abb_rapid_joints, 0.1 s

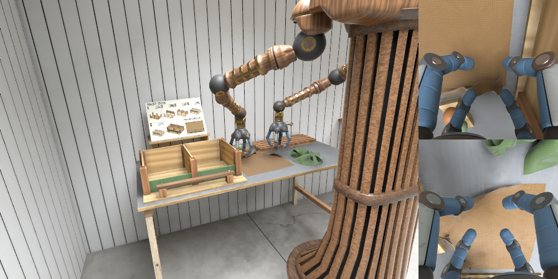R joints 18 69 -113 84 69 -67 -59, 628 16 109, 0 0 -100, -70 72 0, 72, tips 0 -46 179, 46 0 179, 0 46 179, -46 0 179. L joints 48 73 -120 86 72 -59 2, 663 298 92, 1 0 -100, -69 72 0, 71, tips 0 46 179, 45 0 179, 0 -45 179, -46 0 179. Torso joints 528. Base. Camera -762 952 683, 92 -27 -30, -30 -95 -7
T_ROB_R: MoveAbsJ [18.4,69.1,-112.8,84.3,69.2,-66.5,-59.5], vmax, fine, tool0;
T_ROB_R: g_MoveTo 71.7;
T_ROB_R: Set_thumb [0.0,-45.7,179.0];
T_ROB_R: Set_index [45.7,-0.3,179.0];
T_ROB_R: Set_middle [0.1,45.6,179.3];
T_ROB_R: Set_ring [-45.8,-0.1,178.9];
T_ROB_L: MoveAbsJ [47.7,73.2,-120.5,86.3,72.0,-59.4,2.3], vmax, fine, tool0;
T_ROB_L: g_MoveTo 71.3;
T_ROB_L: Set_thumb [0.0,45.6,179.1];
T_ROB_L: Set_index [45.2,-0.3,179.0];
T_ROB_L: Set_middle [0.2,-45.3,178.8];
T_ROB_L: Set_ring [-45.6,0.0,178.8];
Set_torso [528.2];
Set_base [0.0,0.0,0.0];

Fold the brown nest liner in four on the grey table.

T_ROB_R: MoveAbsJ [19.5,68.3,-114.0,87.3,67.3,-66.6,-56.8], vmax, fine, tool0;
T_ROB_R: g_MoveTo 72.1;
T_ROB_R: Set_thumb [0.0,-46.1,178.9];
T_ROB_R: Set_index [45.9,-0.3,178.9];
T_ROB_R: Set_middle [0.1,45.7,179.2];
T_ROB_R: Set_ring [-45.9,-0.1,178.8];
T_ROB_L: MoveAbsJ [50.3,74.1,-122.4,91.7,70.1,-59.4,5.5], vmax, fine, tool0;
T_ROB_L: g_MoveTo 71.0;
T_ROB_L: Set_thumb [0.0,45.0,179.1];
T_ROB_L: Set_index [45.4,-0.3,178.9];
T_ROB_L: Set_middle [0.2,-44.9,178.8];
T_ROB_L: Set_ring [-45.0,0.0,178.8];
Set_torso [529.1];
Set_base [-0.1,-0.1,0.0];
